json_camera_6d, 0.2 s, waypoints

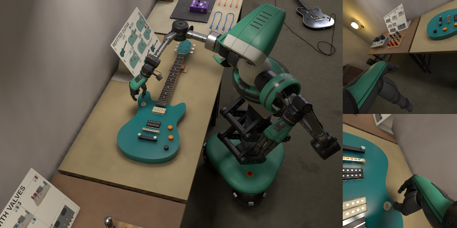R -173 -88 1847, 2 67 74, -86 38 -32, 15, tips 15 26 124, 15 67 125, 7 43 75, -10 40 66, -21 39 60. L 401 125 1422, 3 68 74, 87 -38 31, 96, tips 15 12 123, 21 -106 124, 4 -106 125, -13 -107 122, -28 -104 102. Base. Camera 1400, -3 -68 -74
{"right": {"position": [-0.173, -0.088, 1.847], "rotation": [0.502, 0.634, -0.588, -0.865, 0.384, -0.324], "gripper": 0.015, "thumb": [0.015, 0.026, 0.124], "index": [0.015, 0.067, 0.125], "middle": [0.007, 0.043, 0.075], "ring": [-0.010, 0.040, 0.066], "little": [-0.021, 0.039, 0.060]}, "left": {"position": [0.401, 0.125, 1.422], "rotation": [-0.486, -0.634, 0.601, 0.873, -0.375, 0.311], "gripper": 0.096, "thumb": [0.015, 0.012, 0.123], "index": [0.021, -0.106, 0.124], "middle": [0.004, -0.106, 0.125], "ring": [-0.013, -0.107, 0.122], "little": [-0.028, -0.104, 0.102]}, "base": [0.000, 0.000, 0.000]}

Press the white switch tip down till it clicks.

{"right": {"position": [-0.173, -0.095, 1.840], "rotation": [0.502, 0.634, -0.588, -0.864, 0.384, -0.324], "gripper": 0.020, "thumb": [0.015, 0.021, 0.124], "index": [0.015, 0.073, 0.125], "middle": [0.007, 0.043, 0.075], "ring": [-0.010, 0.041, 0.066], "little": [-0.021, 0.039, 0.060]}, "left": {"position": [0.401, 0.125, 1.422], "rotation": [-0.487, -0.634, 0.601, 0.873, -0.375, 0.311], "gripper": 0.096, "thumb": [0.015, 0.012, 0.123], "index": [0.021, -0.106, 0.124], "middle": [0.004, -0.106, 0.125], "ring": [-0.013, -0.107, 0.122], "little": [-0.028, -0.104, 0.102]}, "base": [0.000, 0.000, 0.000]}
